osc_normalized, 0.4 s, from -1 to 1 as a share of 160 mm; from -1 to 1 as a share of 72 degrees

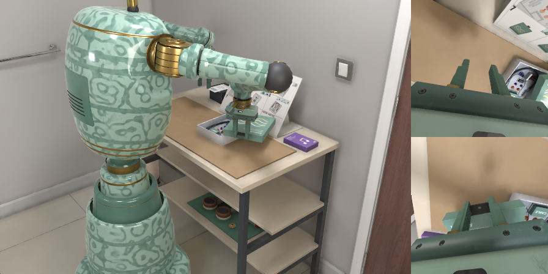R 394 -216 82, 0 -1 -100, -48 88 0, 34. L 511 160 150, 1 0 -100, 23 -97 0, 40. Base. Camera -641 -1323 844, 55 70 -45, 79 -62 -1

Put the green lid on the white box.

[0.184, 0.193, -0.001, 0.001, 0.002, 0.414, 0.50, 0.000, 0.000, 0.000, 0.000, 0.000, 0.000, 0.27, 0.000, 0.000, 0.000]
